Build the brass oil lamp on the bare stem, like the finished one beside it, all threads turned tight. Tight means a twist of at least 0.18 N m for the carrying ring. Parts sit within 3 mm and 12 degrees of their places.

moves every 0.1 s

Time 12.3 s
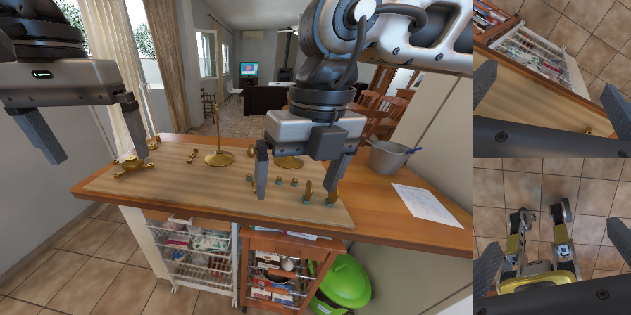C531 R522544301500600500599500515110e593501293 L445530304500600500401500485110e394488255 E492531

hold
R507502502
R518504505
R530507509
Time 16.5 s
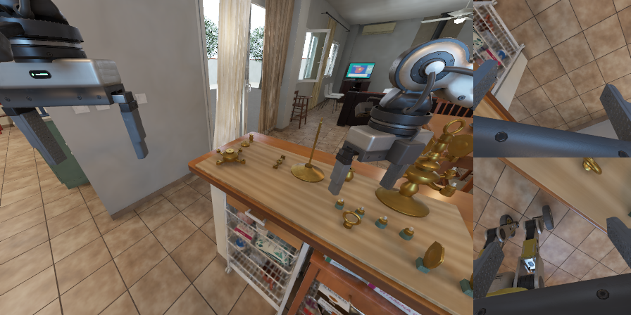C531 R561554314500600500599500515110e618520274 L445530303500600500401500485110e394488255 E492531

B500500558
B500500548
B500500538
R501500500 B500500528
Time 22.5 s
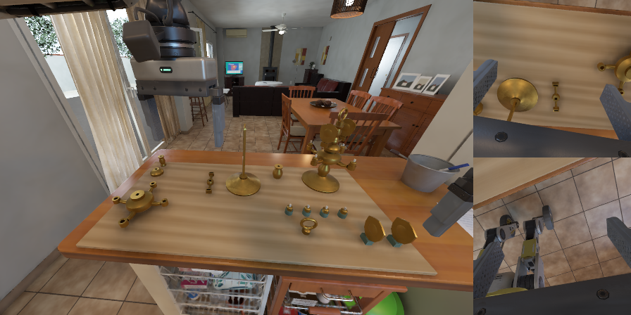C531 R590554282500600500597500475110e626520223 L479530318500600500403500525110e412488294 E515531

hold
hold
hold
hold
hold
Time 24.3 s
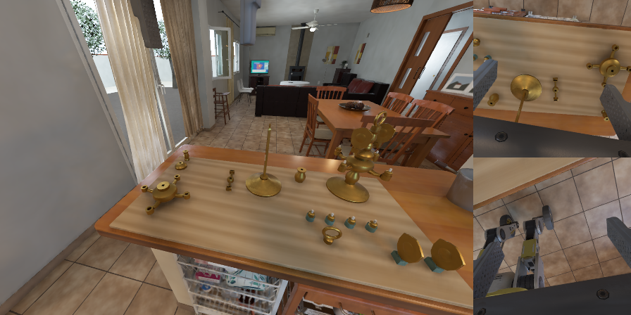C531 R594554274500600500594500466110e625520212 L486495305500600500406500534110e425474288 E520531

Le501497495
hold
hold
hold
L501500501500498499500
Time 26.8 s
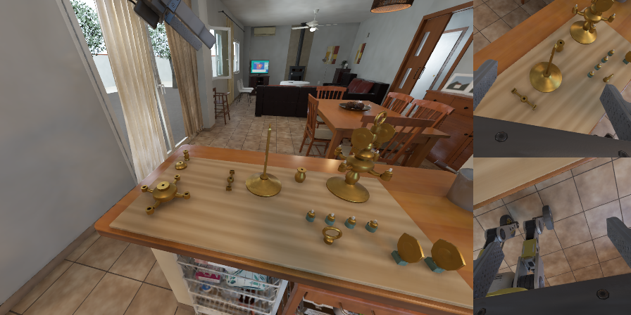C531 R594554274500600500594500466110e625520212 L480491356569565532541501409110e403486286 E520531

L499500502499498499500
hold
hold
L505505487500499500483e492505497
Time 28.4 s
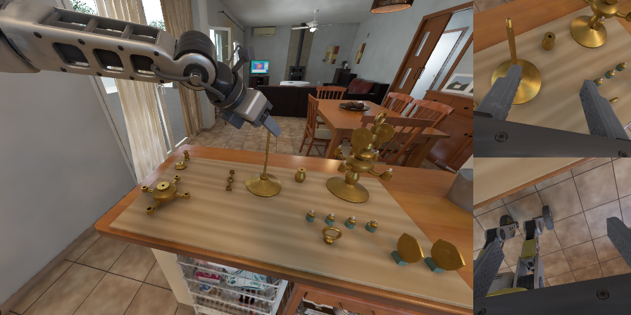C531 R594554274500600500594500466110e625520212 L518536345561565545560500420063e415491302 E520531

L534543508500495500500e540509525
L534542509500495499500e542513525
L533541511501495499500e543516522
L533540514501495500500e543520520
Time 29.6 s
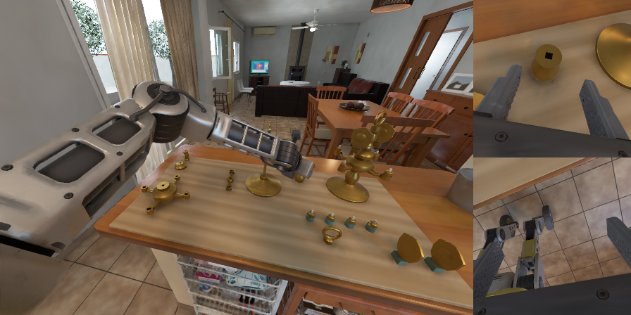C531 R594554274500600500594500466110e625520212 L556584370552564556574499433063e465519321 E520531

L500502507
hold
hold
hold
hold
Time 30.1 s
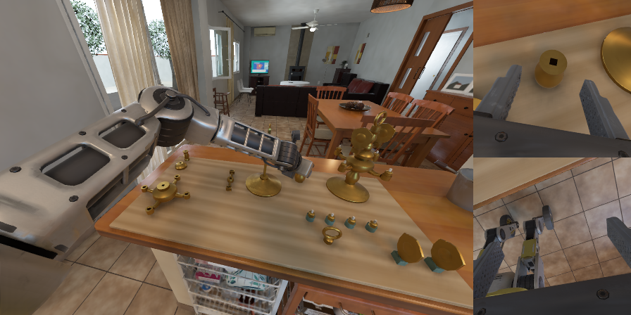C531 R594554274500600500594500466110e625520212 L556585372551564557575500433063e465519321 E520531

L500499501
hold
L500500501
hold
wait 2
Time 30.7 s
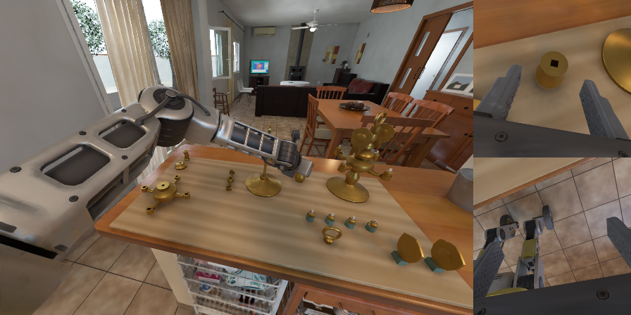C531 R594554274500600500594500466110e625520212 L556585372551564557575500433063e465519321 E520531

L503507502
L505515505
L507520507
L509520508
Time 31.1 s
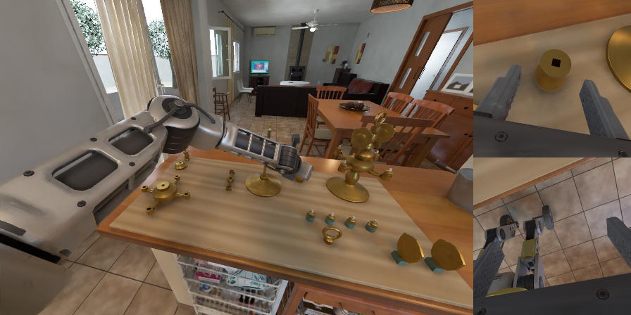C531 R594554274500600500594500466110e625520212 L558590374551564557575500433063e468524321 E520531

L509519509500500500500e510522498
L509516510e511523498
L508513510
L508509508
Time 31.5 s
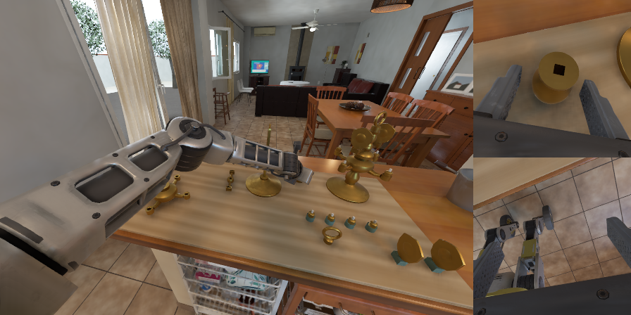C531 R594554274500600500594500466110e625520212 L562598378551564557575500433063e474533320 E520531

L505505505
hold
L500500500
L500500499500500500460
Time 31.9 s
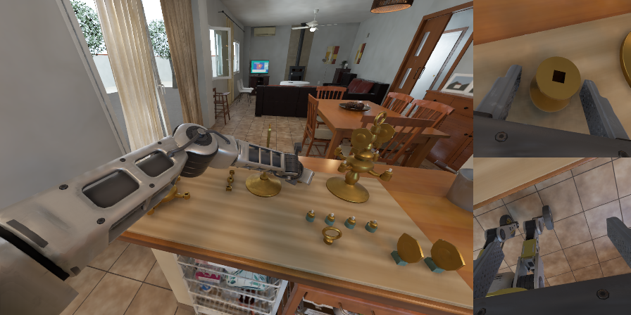C531 R594554274500600500594500466110e625520212 L563599380551564557575500433063e476535319 E520531

L500500500500500500460
L499500501500500500460
L499500500500500500490
L500500500500500500490
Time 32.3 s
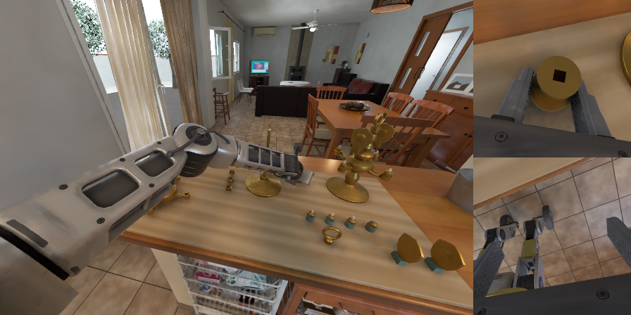C531 R594554274500600500594500466110e625520212 L563599380551564557574500433039e475535319 E520531

L500500500500500500490
hold
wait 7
L500488499500499500500
L498474499500498500500
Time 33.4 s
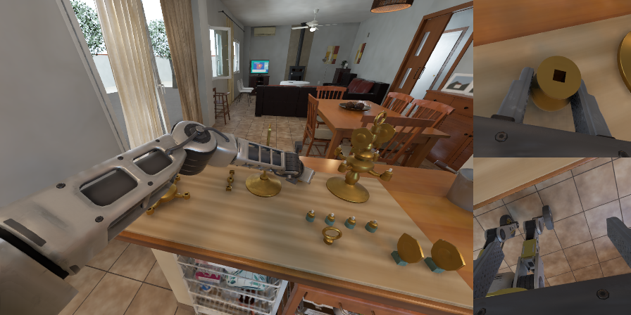C531 R594554274500600500594500466110e625520211 L563596379550564558575500434039e475534319 E520531

L494460498500495500500
L489454495500492500500e489465501
L485450494500489500500e490462499
L483449494500487500500e490463496
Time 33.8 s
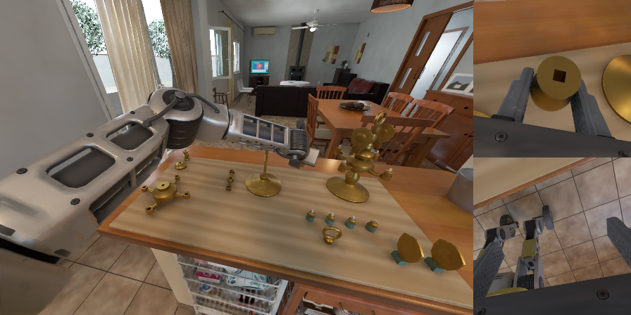C531 R594554274500600500594500466110e625520212 L558576377542564564583500445039e470520319 E520531

L483448494500486500500e491466494
L482448493500486500500e492467492
L482448493500487500500e493468490
L482448493500487500500
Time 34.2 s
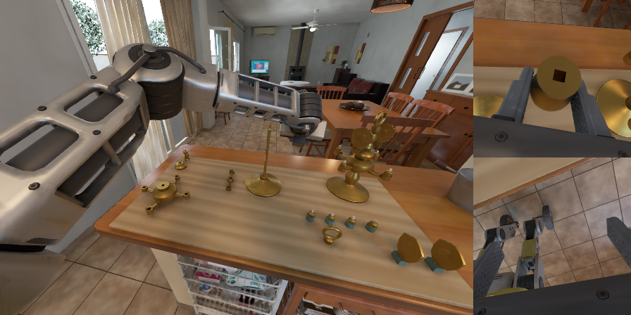C531 R594554274500600500594500466110e625520212 L550553374529564571593500463039e466505316 E520531

L483448493500486500500
L483451493500487500500
L486459494500489500500
L489469496500492500500
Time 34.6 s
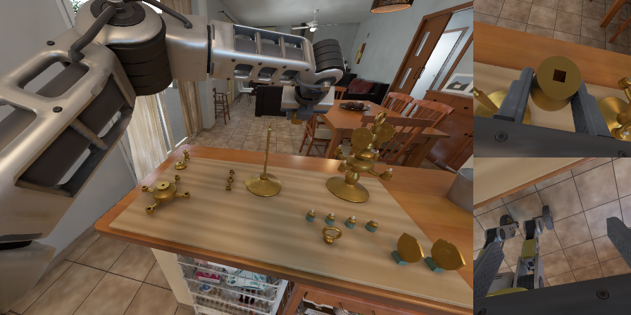C531 R594554274500600500594500466110e625520212 L543534372516564575598500480039e465495311 E520531

L495483497500495500500
L499494499
L500499500500500500500
hold
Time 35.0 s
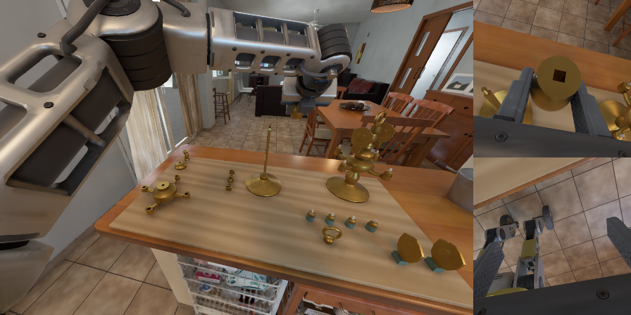C531 R594554274500600500594500466110e625520212 L542531371513564575598500483039e465493310 E520531

L499500500
L493500501
L484500502
L476500504
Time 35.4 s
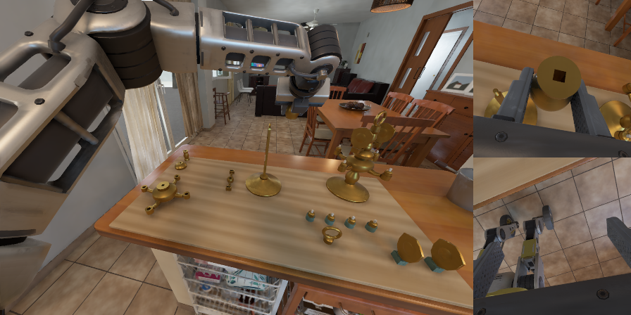C531 R594554274500600500594500466110e625520212 L537531372514564575598500482039e462493310 E520531

L472500505
L472501505e473495501
L474502504
L481506502
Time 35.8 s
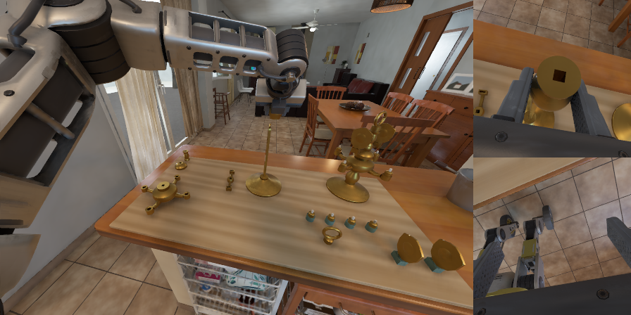C531 R594554274500600500594500466110e625520212 L526532374514564575598500482039e450491311 E520531

L489510501
L496514501
L499516500
L500517499
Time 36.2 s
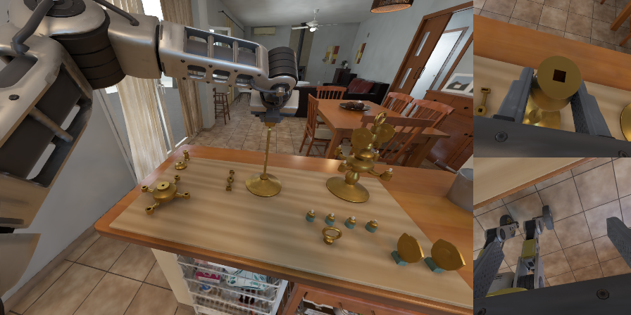C531 R594554274500600500594500466110e625520211 L524539374514564575598500482039e448493312 E520531

L500516500
L500516500
L500515500
L500509500
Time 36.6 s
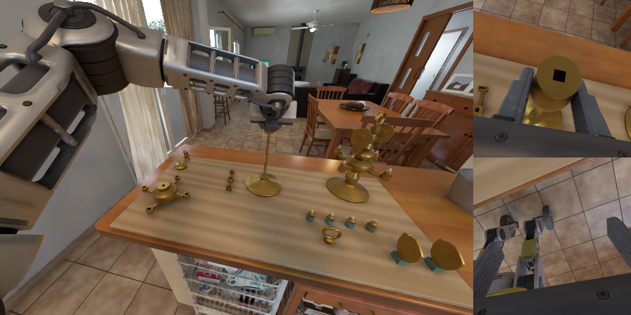C531 R594554274500600500594500466110e625520212 L524543374514563576598500483039e448496314 E520531

hold
L500509500
hold
L500508500
L500500500
L500491500
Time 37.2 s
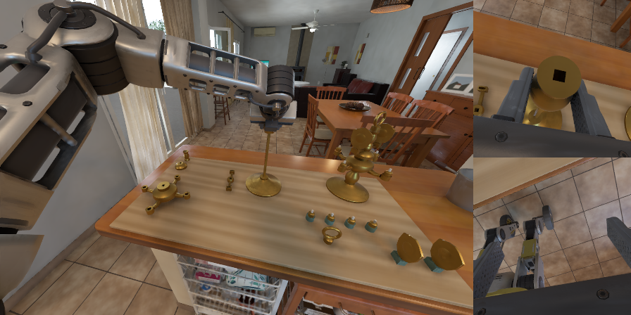C531 R594554274500600500594500466110e625520212 L524543374513564576599500483039e448496314 E520531

L500480500e500491494
L501473499
L507479498
L514486498
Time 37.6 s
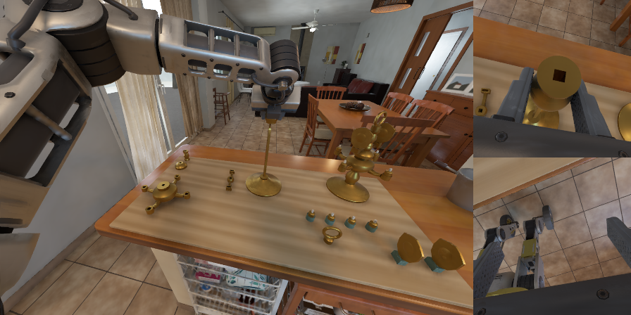C531 R594554274500600500594500466110e625520212 L525535374514565575598500482039e449492312 E520531

L520492497
L523495496
L524496495
L524496496
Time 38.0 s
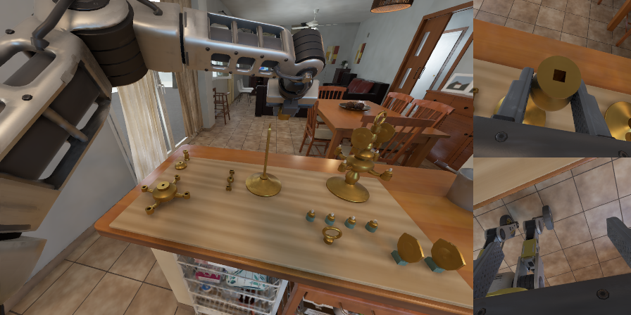C531 R594554274500600500594500466110e625520212 L533532372513565575598500482039e458492311 E520531

L522496497
L518497497
L510498497
hold
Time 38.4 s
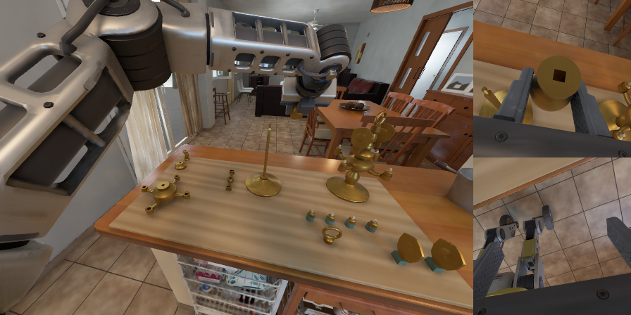C531 R594554274500600500594500466110e625520212 L542531371513564575598500482039e465493310 E520531

hold
hold
L492500501
L484500503
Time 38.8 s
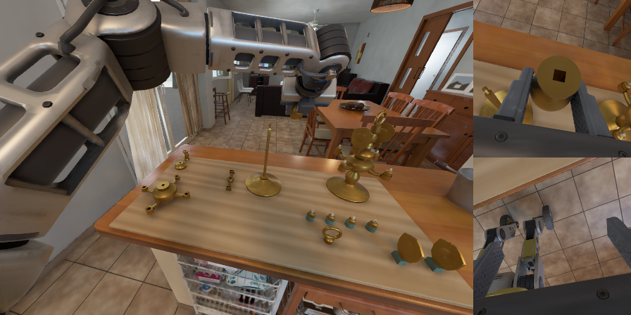C531 R594554274500600500594500466110e624520212 L541531371513564575598500482039e464493310 E520531

L476500504
L472501504
L471501504e472495501
L473502504e475496500
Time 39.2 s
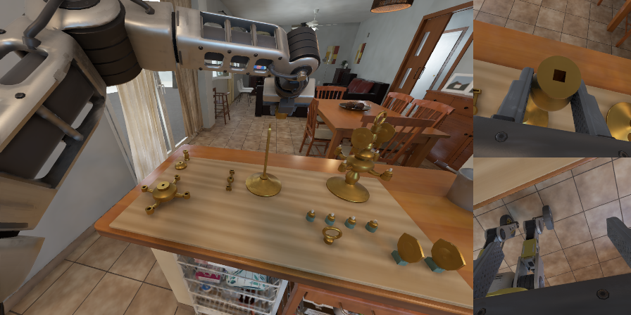C531 R594554274500600500594500466110e625520212 L530532373514564575598500482039e453492311 E520531

L481506503e482500501
L490510502e490503502
L496514501e496504503
L499515500e499504503
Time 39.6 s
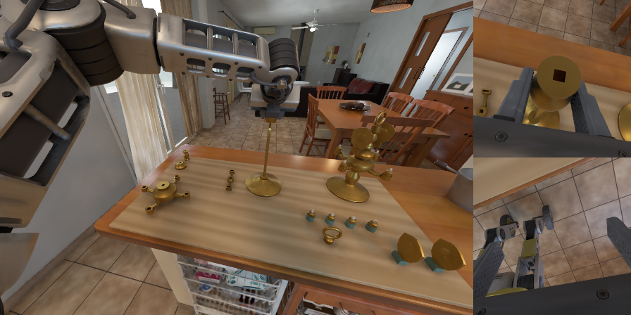C531 R594554274500600500594500466110e625520212 L524536374514564575598500482039e448492312 E520531

L500516499
L500517500
L500517500500501500500
L500514500
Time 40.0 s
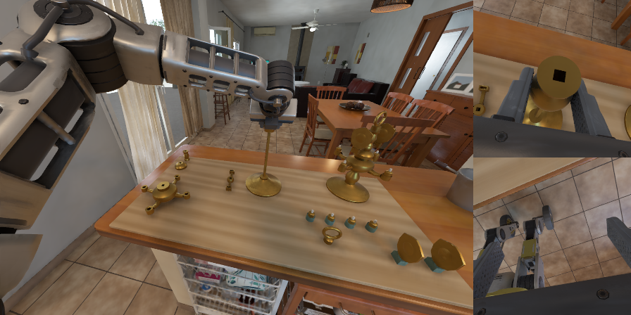C531 R594554274500600500594500466110e625520212 L524543374514564575598500482039e448495314 E520531

L500509499
hold
hold
L500500500
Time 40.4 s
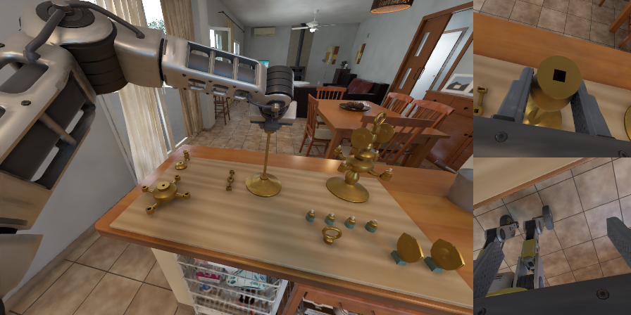C531 R594554274500600500594500466110e625520212 L524543374514563577598499482039e448495314 E520531

L500491500
L500480499
L501474499
L507480498
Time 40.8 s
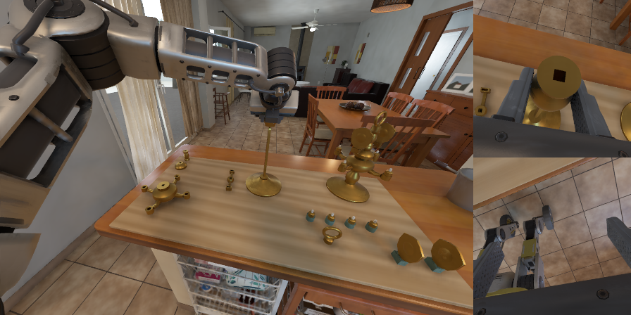C531 R594554274500600500594500466110e625520212 L524537374514564575598500482039e447493313 E520531

L515486498
L520491497
L523495496e523497496
L523496496
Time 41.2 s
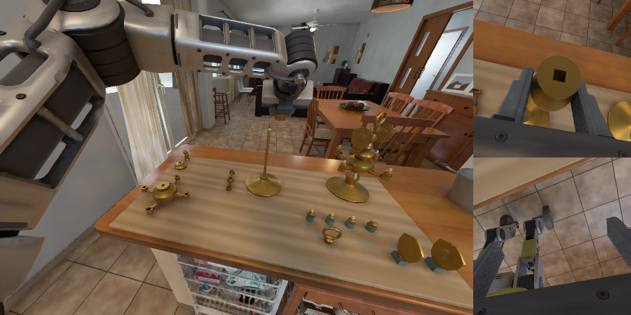C531 R594554274500600500594500466110e625520212 L531533373514565575598500482039e455492311 E520531

L523496496
L522497496500499500500
L518497497
L511498498
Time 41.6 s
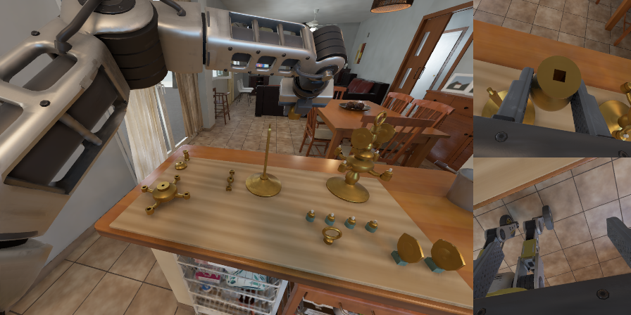C531 R594554274500600500594500466110e625520212 L541531371513565575598500483039e465493310 E520531

hold
hold
hold
L492499501
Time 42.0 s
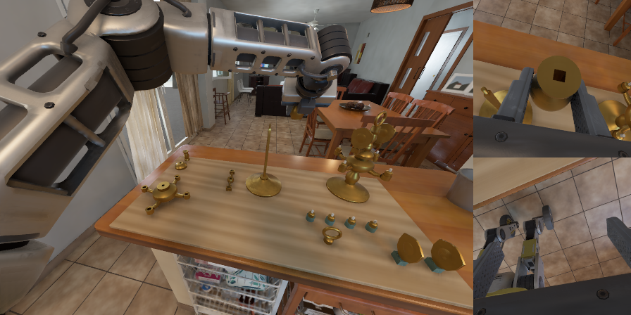C531 R594554274500600500594500466110e625520211 L542531371513565575598500483039e466493310 E520531

L483500502
L475500504
L472500504
L472500504500501500500
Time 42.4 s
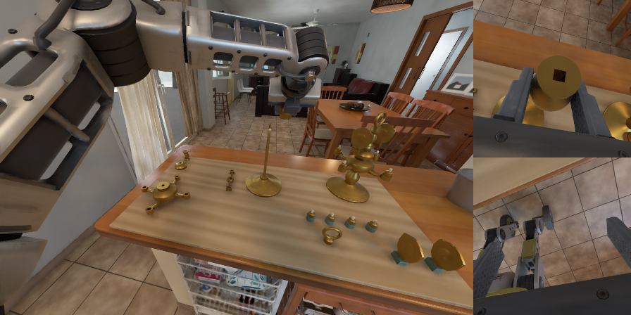C531 R594554274500600500594500466110e625520211 L534532372513564575598500482039e456492311 E520531

L474502504
L481506503
L489510502
L496514500
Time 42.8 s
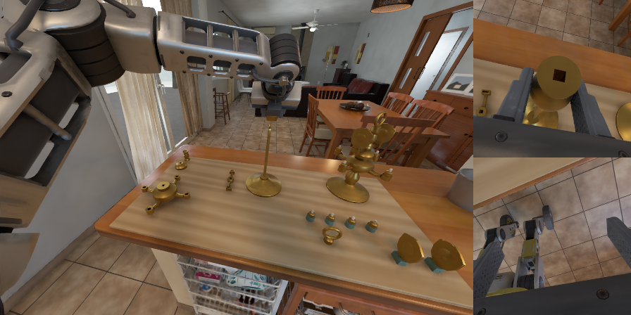C531 R594554274500600500594500466110e625520211 L524534374514564575598500481039e448493312 E520531

L499516500
L500517500e502503501
L500516500
L500515499
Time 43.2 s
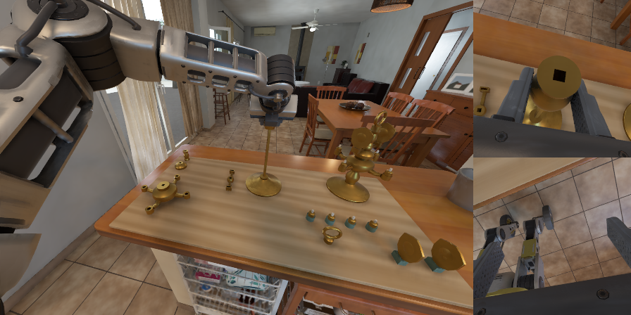C531 R594554274500600500594500466110e625520212 L524540374514564575598500482039e448494313 E520531

L500515499
L500509499
L500509500
hold
